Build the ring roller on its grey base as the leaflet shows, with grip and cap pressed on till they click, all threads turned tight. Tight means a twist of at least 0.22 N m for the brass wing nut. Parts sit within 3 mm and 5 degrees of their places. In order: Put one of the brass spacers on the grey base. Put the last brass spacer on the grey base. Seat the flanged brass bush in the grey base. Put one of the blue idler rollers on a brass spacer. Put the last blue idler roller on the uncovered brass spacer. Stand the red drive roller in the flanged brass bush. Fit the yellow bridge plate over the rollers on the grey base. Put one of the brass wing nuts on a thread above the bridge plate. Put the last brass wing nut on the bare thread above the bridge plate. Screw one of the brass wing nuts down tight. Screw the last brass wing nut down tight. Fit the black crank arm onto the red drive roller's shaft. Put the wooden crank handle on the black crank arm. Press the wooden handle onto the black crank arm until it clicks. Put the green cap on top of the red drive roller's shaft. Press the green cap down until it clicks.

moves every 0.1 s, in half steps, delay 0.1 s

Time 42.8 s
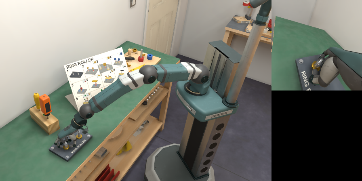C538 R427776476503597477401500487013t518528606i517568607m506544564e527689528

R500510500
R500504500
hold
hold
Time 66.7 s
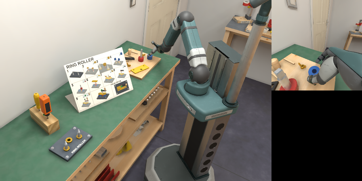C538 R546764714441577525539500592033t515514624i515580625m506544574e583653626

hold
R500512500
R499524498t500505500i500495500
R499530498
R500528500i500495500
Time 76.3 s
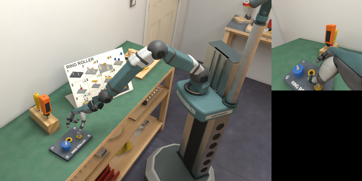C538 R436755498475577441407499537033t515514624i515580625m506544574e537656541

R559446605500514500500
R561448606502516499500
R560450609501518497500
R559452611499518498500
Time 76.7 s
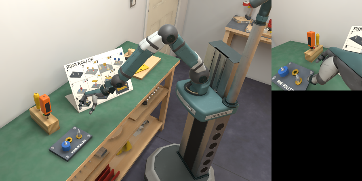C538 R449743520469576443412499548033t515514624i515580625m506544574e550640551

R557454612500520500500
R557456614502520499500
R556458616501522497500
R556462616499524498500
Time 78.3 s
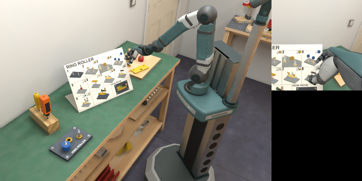C538 R502724618438576482472501596033t515514624i515580625m506544574e595621567

R564544616502530499500
R547552620500528500500
R520560622500522500500
R494566619502516499500
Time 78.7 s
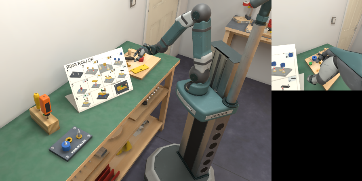C538 R514732641436576496494500600033t515514624i515580625m506544574e588623578

R466566612502510499500
R445566604
R432566597
R427564593500500500500
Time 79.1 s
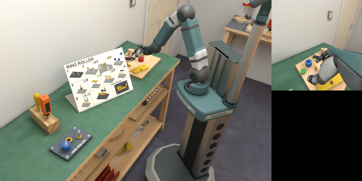C538 R507746665436577501502500600033t515514624i515580625m506544574e574634598

R430560583
R441556571
R461548548
R479538528
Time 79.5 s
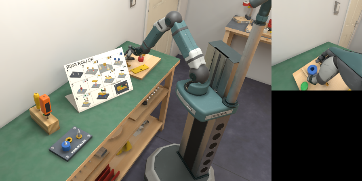C538 R492759682436577500502501600033t515514624i515580625m506544574e562650612

R492520513
hold
hold
R500502500
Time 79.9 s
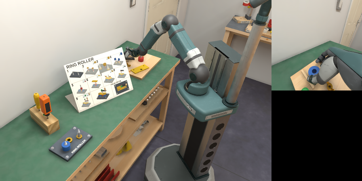C538 R489764686436577501502500600033t515514624i515580625m506544574e559656616

R500504500
R500512500
R501522497t500505500i500495500
R499528498
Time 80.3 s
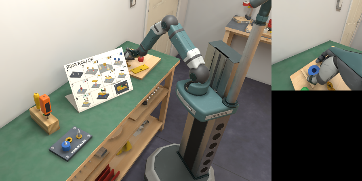C538 R489766686436577501502500600033t515514624i515580625m506544574e559657616

R500526500t500505500i500495500
R500516500t500504500i500495500
Rt500504500i500495500
Rt500502500i500497500
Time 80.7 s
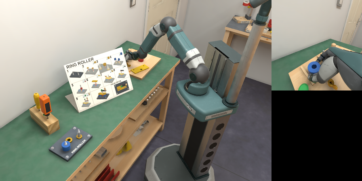C538 R489771685436577501502500600025t515519625i515574626m506544574e557660618

Rt500509498i501491498m500500498
Rt501516496i502484496m500500497
Rt501518496i502482496m500500497
Rt501519496i502482496m500500497
R500500500m500500497
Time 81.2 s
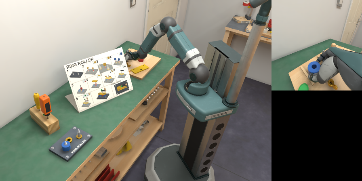C538 R489771685436577501502500600023t515520624i516572625m506544571e557660618

R500498500m500500497
R502482499m500500497
R504460494
R520434477t503518496m500500497
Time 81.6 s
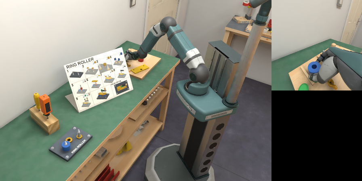C538 R489770685436577501502501600023t514520624i515573625m506544568e558659617

R540418456
R561418434m500500497
R573428420
R579436412500500500500
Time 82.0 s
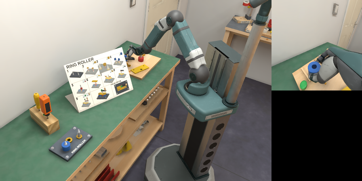C538 R498754677436577501502500600023t514520624i515573625m506544565e566644608

R577438406m500501499
R566436397500498500500
R547436391497492499500
R514438386497484499500
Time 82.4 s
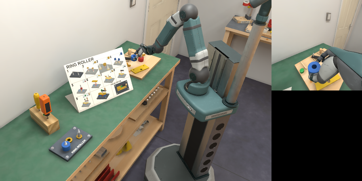C538 R514741657435576502502499600023t514520624i515573625m506545563e580629590

R480440385500478500500
R455448384500472500500
R438456383497468499500
R433464381497466499500
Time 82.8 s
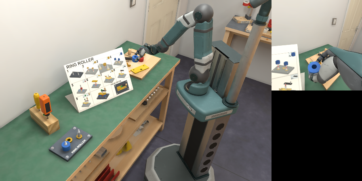C538 R513728633436577492487499599023t514520624i515573625m506545563e593622571

R433470376500464500500
R438476371501464502500
R440482370498464501500
R442490370498464501500
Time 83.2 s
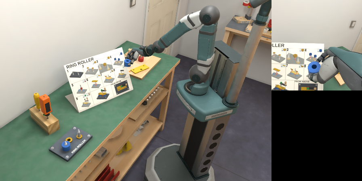C538 R500722607441577477463499593023t515520624i515573625m506545563e598621565

R439498368498464501500t504518496
R435506370498466501500
R431514371498466501500
R431522375498468501500
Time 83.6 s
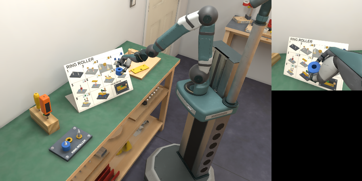C538 R488722581449577462441500580023t516520624i515573625m506545563e594621564

R433528375499470503500
R433532376499472503500
R432536379498474501500
R433538381498476501500
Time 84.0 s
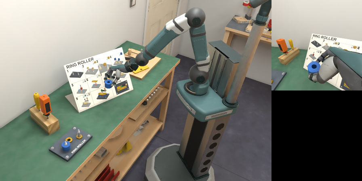C538 R474728555458577452424500565023t516520624i515573625m506545563e578624563

R431542381498478501500
R429546384498480501500
R431548388499480503500
R431550390499482503500
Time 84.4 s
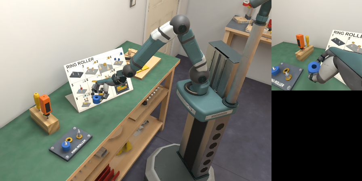C538 R459737531467577445415501552023t516520624i515573625m506545563e560633556

R434550391498484501500
R442550397500486500500
R452548408501486502500
R469540434499492503500
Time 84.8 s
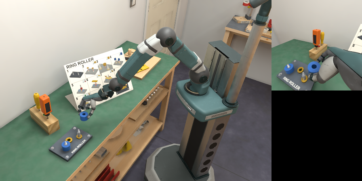C538 R445748508474577442409501541023t516520624i515573625m506545563e545646546

R483530461498496501500
R493516483
hold
hold
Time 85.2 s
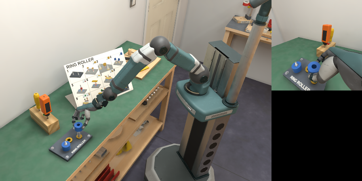C538 R440755498477577441407501537023t516520624i515573625m506545563e539654541

hold
R499502498
R497508499
R498514501
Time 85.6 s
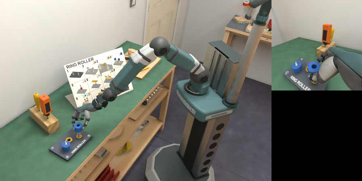C538 R440756498477577440407501537023t516520624i515573625m506545563e539654541

R500518500501500502500t501518496
R500518500
R500514500500500500500
R501508502
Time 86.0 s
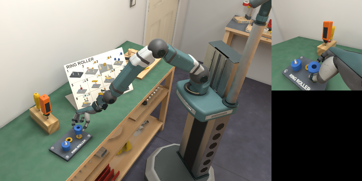C538 R440760498476577440407500537023t515520624i515573625m506545563e537657540

R503508501
R503514501
R500522500
R500524500
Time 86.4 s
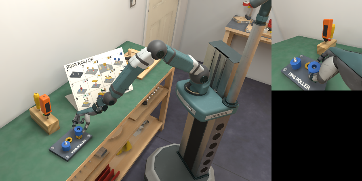C538 R440763498476577440407500537023t515520624i515573625m506545563e536659540

R500524500
R500520500
R500514500
hold
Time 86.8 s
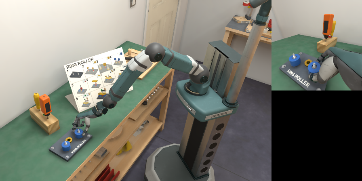C538 R440768498476577440407500537023t515520624i515572625m506545563e534662539

R500502500
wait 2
R500500500t502509498i501491498
Rt500501500i500500501
Rt500498500i500502500
Rt500496500i500504500
